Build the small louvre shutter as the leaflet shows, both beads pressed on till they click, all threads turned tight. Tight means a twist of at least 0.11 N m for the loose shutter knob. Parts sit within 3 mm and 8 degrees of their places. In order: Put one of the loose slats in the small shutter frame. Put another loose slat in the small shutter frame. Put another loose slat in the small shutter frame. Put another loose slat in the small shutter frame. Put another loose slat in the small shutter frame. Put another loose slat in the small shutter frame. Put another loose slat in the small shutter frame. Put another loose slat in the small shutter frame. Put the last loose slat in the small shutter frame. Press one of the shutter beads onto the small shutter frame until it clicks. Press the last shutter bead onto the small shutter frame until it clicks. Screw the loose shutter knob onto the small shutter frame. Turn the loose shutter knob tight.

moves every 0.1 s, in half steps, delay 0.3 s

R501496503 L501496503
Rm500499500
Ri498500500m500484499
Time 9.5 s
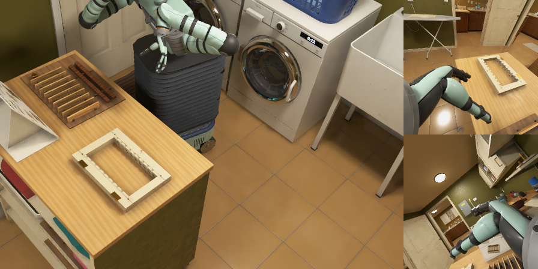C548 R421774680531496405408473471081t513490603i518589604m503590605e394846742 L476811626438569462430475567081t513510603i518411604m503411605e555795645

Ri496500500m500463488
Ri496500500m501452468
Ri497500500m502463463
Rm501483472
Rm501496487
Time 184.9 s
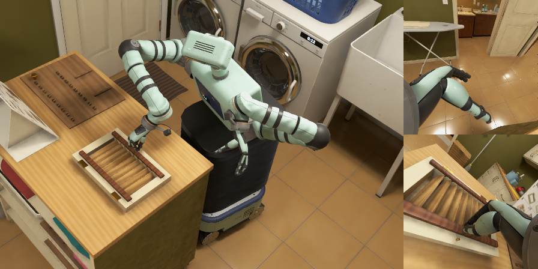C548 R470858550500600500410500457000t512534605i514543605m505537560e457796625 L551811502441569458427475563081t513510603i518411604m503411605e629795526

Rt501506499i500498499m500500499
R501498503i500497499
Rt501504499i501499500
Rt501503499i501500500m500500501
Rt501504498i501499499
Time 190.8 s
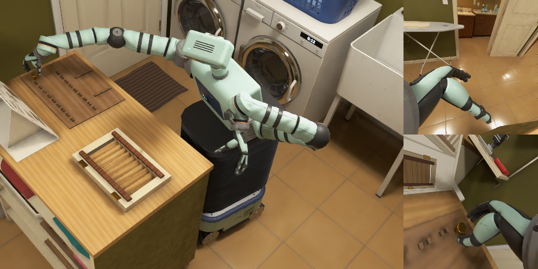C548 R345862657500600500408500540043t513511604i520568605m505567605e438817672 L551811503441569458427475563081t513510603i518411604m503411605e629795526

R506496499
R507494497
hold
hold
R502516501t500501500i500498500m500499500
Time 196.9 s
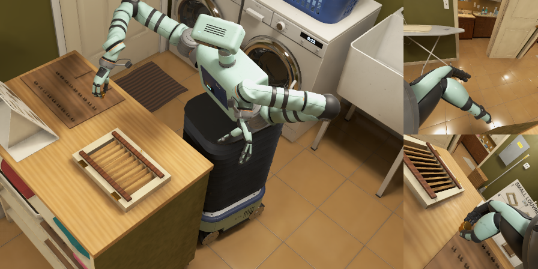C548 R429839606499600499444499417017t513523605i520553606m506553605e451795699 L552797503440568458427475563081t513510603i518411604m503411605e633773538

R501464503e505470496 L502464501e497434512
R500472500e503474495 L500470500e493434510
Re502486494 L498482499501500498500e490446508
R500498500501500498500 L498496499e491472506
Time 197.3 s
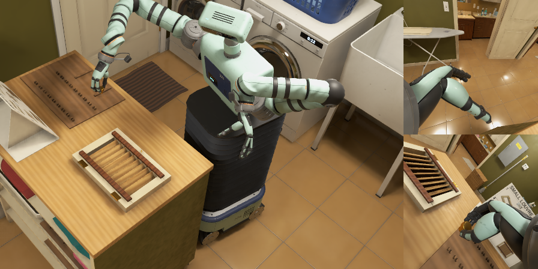C548 R429831605499600500444499417017t513523605i520553606m506553605e452788699 L551789503440568458427475563081t513510603i518411604m503410605e633758541

Le495494504
hold
hold
hold
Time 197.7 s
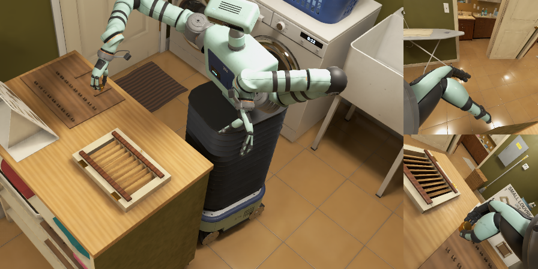C548 R428829605500600500444500417017t513523605i520553606m506553605e453784698 L551786503441569458426475563081t513510603i518411604m503411605e632747544

B499503502
B496513507
B492527515
B488539522
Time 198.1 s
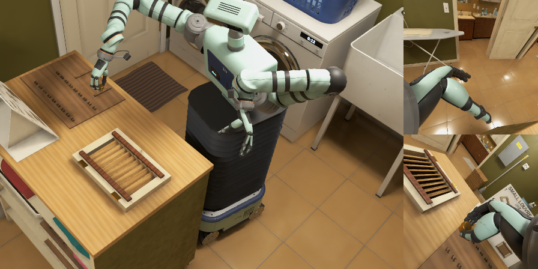C548 R428829605500600500444500417017t513523605i520553606m506553605e452784698 L551786503441569458426475563081t513510603i518411604m503411605e632748544

B484549527
Rt502514496m499493497 B482554531
B482555532
B484552529
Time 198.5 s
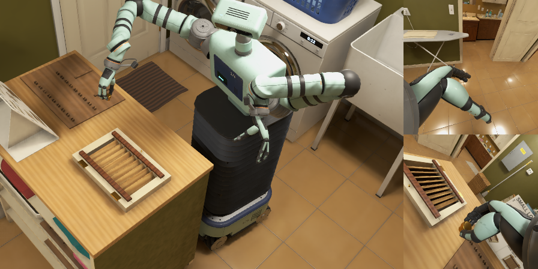C548 R440829589500600500449500414017t513523605i520553606m506553605e459784686 L567786493443569455423476559081t513510603i518411604m503411605e645748540

R494500506 B486545525
B489534520
B493521512
hold
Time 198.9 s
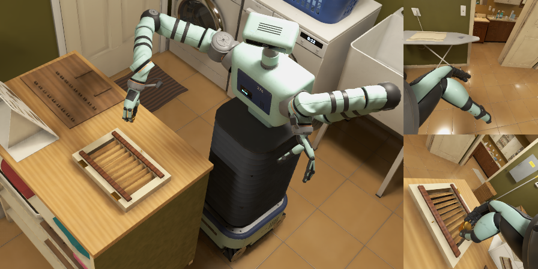C548 R466829562500600500457500410017t514523605i520553606m505553605e474784660 L602786477447569450418475552081t513510603i518411604m503410605e673747532

hold
hold
hold
hold
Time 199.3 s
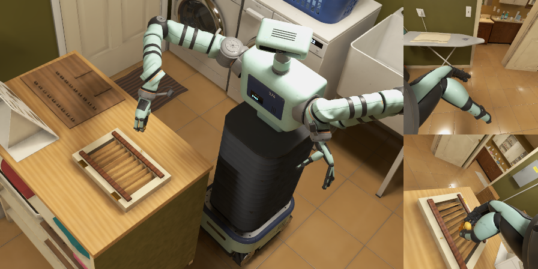C548 R474829554500600500460500409017t514523605i520553606m505553605e482784650 L613786474449569449417475550081t513510603i518411604m503411605e684747529

hold
hold
hold
hold
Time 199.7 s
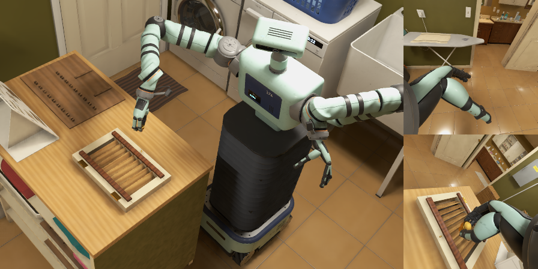C548 R474829554500600500460500409017t514523605i520553606m505553605e481784650 L612786474449569449417475550081t513510603i518411604m503411605e685748529

hold
hold
Re502478497
Re508458495 Le498498496
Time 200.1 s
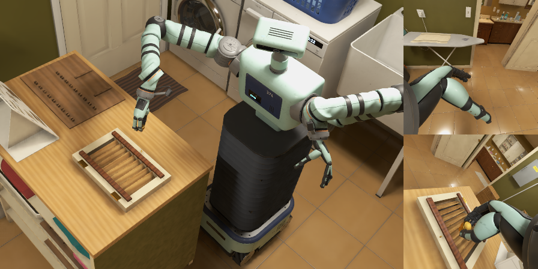C548 R473829554500600500460500409017t514523605i520553606m505553605e481784650 L612786474449569449417475550081t513510603i518411604m503411605e685747529

Rt500513496m500494497e510456495
Re512456493
Re513456491
Re512460489
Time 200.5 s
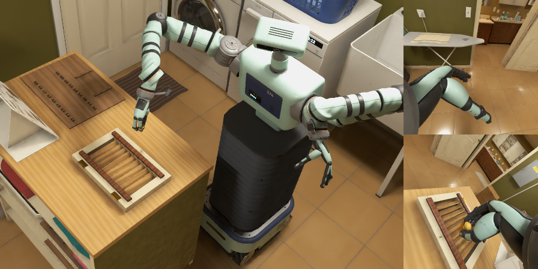C548 R474829554500600500460500408017t514523605i520553606m505553605e482780650 L612786474449569449417475550081t513510603i518411604m503411605e685747529

Re508474491
hold
hold
hold
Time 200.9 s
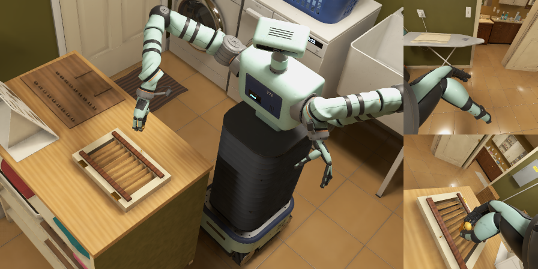C548 R474829554500600500460500409017t513523604i520553606m505553605e485770648 L612786474449569449417475550081t513510603i518411604m503411605e685747529

R502514501500498500500
R502532501500494500500
R502546501500492500500
R502552501500492500500
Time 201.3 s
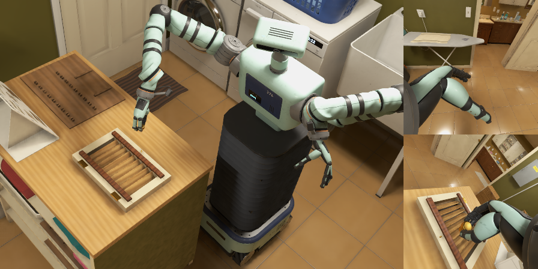C548 R474829554500600500460500408017t513523604i520553606m505553605e485769648 L612786474449569449417475550081t513510603i518411604m503411605e685747529

R502554501500492500500
R501552503499492502500
R502552501497492501500e493522486
R502552501498492499500
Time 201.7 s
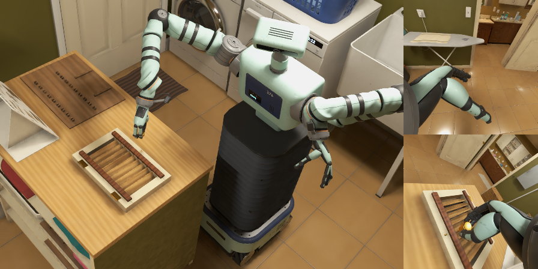C548 R474840554500600501465501406017t513523604i520553606m505553605e484773647 L612786474449569449417475550081t513510603i518411604m503411605e685747529

R501546503500492500500
R502534501500494500500
R502518501
R502504501
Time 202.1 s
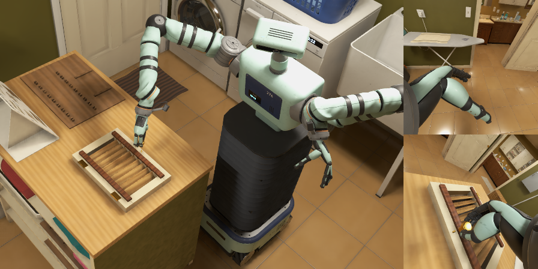C548 R474853554500600500471500404017t513523604i520553606m505553605e482778644 L612786474449569449417475550081t513510603i518411604m503411605e685748529

hold
hold
R502500501
R503502502
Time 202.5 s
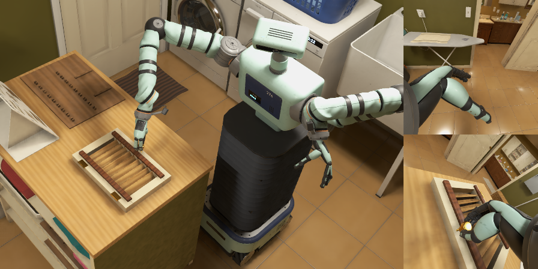C548 R474857554500600500473500404017t513523604i520553606m505553605e481781643 L612786474449569449417475550081t513510603i518411604m503411605e685748529

R503504502
R502504501
R502504501
R502504501
R502504501
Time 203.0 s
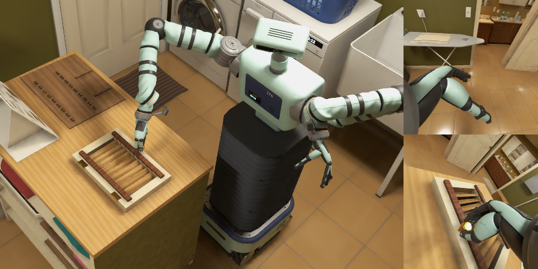C548 R474858554500600500473500404017t513523604i520553606m505553605e481781643 L612786474449569449417475550081t513510603i518411604m503411605e685748529

R502504501
hold
hold
R501500503501510503500t500513497m500495499
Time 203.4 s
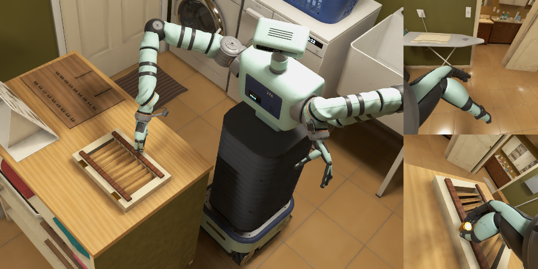C548 R474859554500600500473500404017t513523604i520553606m505553605e481782642 L612786474449569449417475550081t513510603i518411604m503411605e685748529

R502500504501526503500t500511497i499494498m500496499
R502500504500548500500t500510498i499495498
R501500503500568500500t501508498m500496498
R501500503500588500500
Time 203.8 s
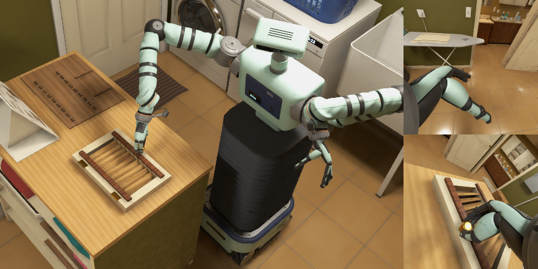C548 R474860554500600500470500405017t513523604i520553606m505553605e481783642 L612786474449569449417475550081t513510603i518411604m503411605e685748529

R502500501500602500500
R502500501499608502500t502507499i499495499m500496499
R502498501501608503500
R502498501502608501500i499496499
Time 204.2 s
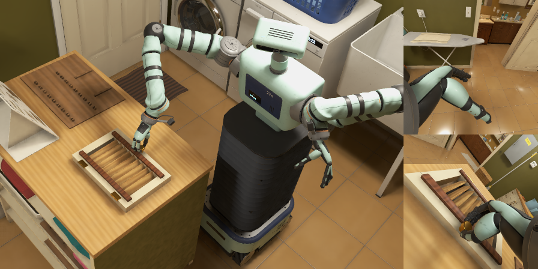C548 R474860554500600500429500430018t512523604i520553605m506554605e480784638 L612786474449569449417475550081t513510603i518411604m503411605e685748529

R502500501500608500500
R503500502501608503500t503508498m499497499
R503498502502608501500
R502498501500608500500
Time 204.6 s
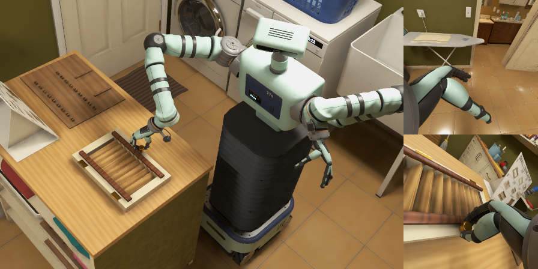C548 R474860554500600500400500503018t511522605i520553605m506553605e482784620 L612786474449569449417475549081t513510603i518411604m503411605e685748529

R502498501500608500500
R502498501500608500500
R502498501500608500500
R502498501500608500500
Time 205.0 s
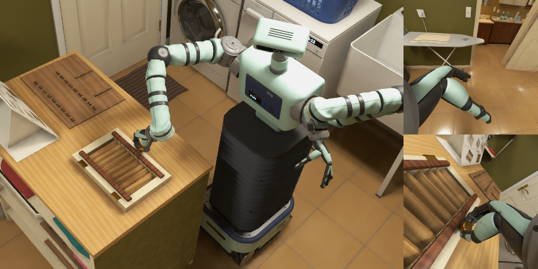C548 R474860554500600500434500575018t512523604i520553605m505554605e487788605 L612786474449569449417475550081t513510603i518411604m503411605e685748529

R502498501499608502500
R502498501499608502500t503506499
R502498501500608500500
R502498501498608499500e485550531
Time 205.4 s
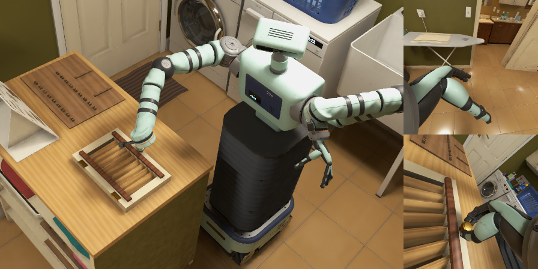C548 R474860554500600500509500600018t512523604i520554606m505554605e491794597 L612786474449569449417475550081t513510603i518411604m503411605e685748529

R501500503498608499500
R501500503498608499500
R501500503498608499500
R501500503498606499500
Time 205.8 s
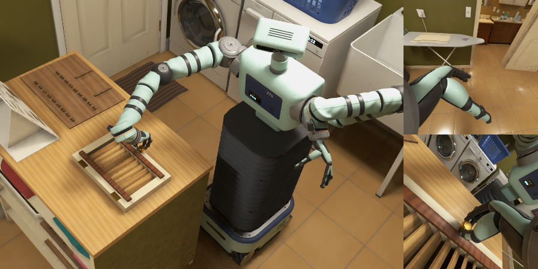C548 R474860554499600500579501561018t514523604i520554606m505554605e489803600 L612786474449569449417475550081t513510603i518411604m503411605e685748529

R501498503498608499500e494582591
R501498503497608501500
R501498503497608501500
R501498503498608499500
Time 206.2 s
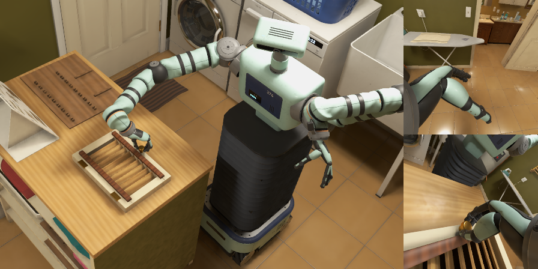C548 R474860554499600501599501485018t514523605i520554606m505553605e484816618 L612786474449569449417475550081t513510603i518411604m503411605e685747529

R501500503498608499500e531572556
R502500504497608501500
R502498504497606501500t501506499m501497499
R502498501497594501500
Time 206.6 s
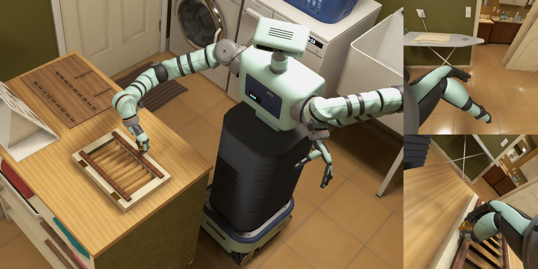C548 R474860554499600501557502418018t513523605i520554606m505553605e486832636 L612786474449569449417475550081t513510603i518411604m503411605e685748529

R502498501497576501500
R503498502499544502500
hold
hold
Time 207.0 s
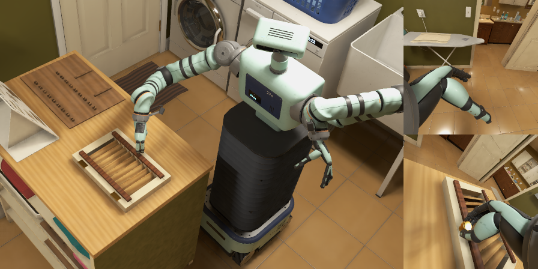C548 R474860554500600500482500402018t513523605i520554606m505554605e492843643 L612786474449569449417475550081t513510603i518411604m503411605e685748529

hold
R502498501500496500500t501505499i499496499m500497499
R502500501501494498500t500502500i500499500m500499500
R502500501501486498500t500499500i500501500m500501500
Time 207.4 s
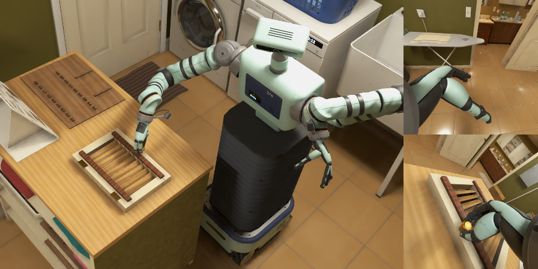C548 R474860554499600500464500407018t513523605i520554606m506554605e493844643 L612786474449569449417475550081t513510603i518411604m503411605e685748529

R502498501500474500500t500499500i500501500m500502500
R502498501500454500500t500498500i500502500m500502500
R502498501500436500500t500497500i500503500m500502500
R501498503498418499500t500494500i500507500m500506500
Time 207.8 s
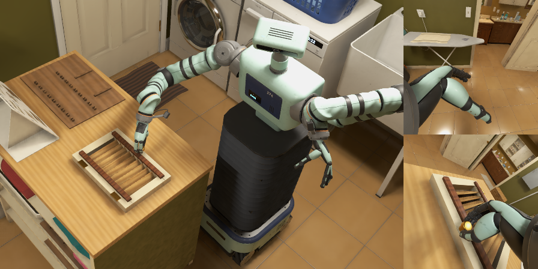C548 R474860554500600501469501405019t513522605i520555606m506554605e492844643 L612786474449569449417475550081t513510603i518411604m503411605e685748529

R501498503498406499500e479462470
R502496501500400500500t500498500
R502494501500398500500i500501500
R500496500500398500500
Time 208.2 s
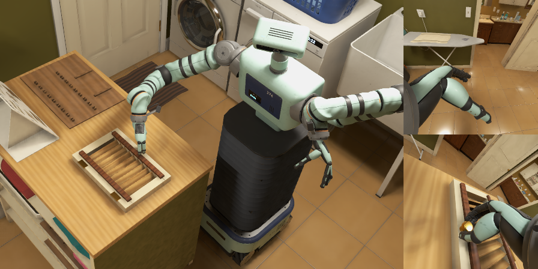C548 R474860554500600501515501401026t513519605i520558606m506558606e490839641 L612786474449569449417475550081t513510603i518411604m503411605e685748529

R500496500498398499500
R502494501498398499500
R502494501499398502500
R502496501501398503500
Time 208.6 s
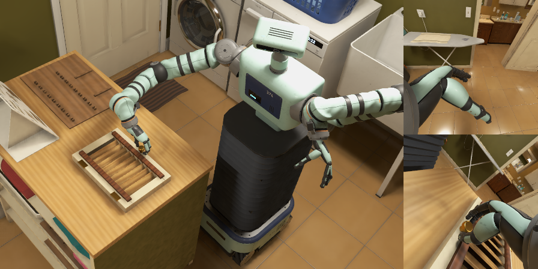C548 R474861554500600501580500440032t513517605i520562606m506562606e484826630 L612786474449569449417475550081t513510603i518411604m503411605e685747529

R502496501501398503500
R502496501501398503500
R502496504501398503500
R502498504501398503500
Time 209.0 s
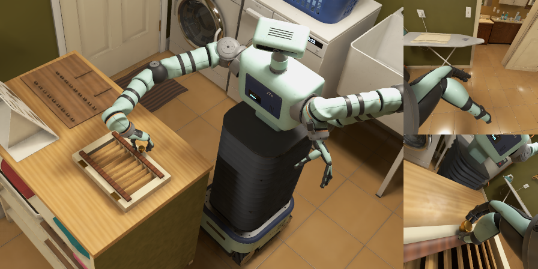C548 R474861554501600500599499513032t513517605i520562606m506562606e485810611 L612786474449569449417475549081t513510603i518411604m503411605e685747529

R502500504502396501500
R502498504502396501500e510472485
R502498504501396503500
R501500503499398502500
